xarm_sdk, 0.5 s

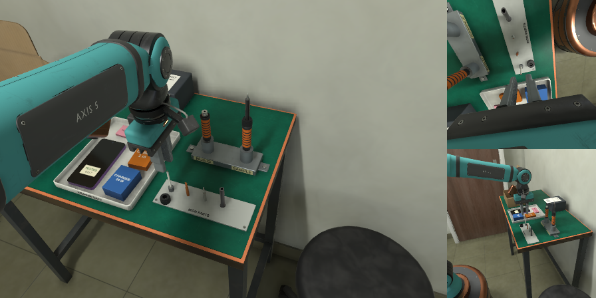R 638 35 98, 0 0 -100, -99 11 0, 19. Camera 238 -217 582, 67 21 -71, 27 -96 -3
arm.set_servo_cartesian([637.5, 34.6, 98.2, -179.9, -0.2, -96.2])
arm.set_gripper_position(147)

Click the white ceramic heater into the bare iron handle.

arm.set_servo_cartesian([638.1, 37.6, 95.6, -180.0, -0.1, -95.5])
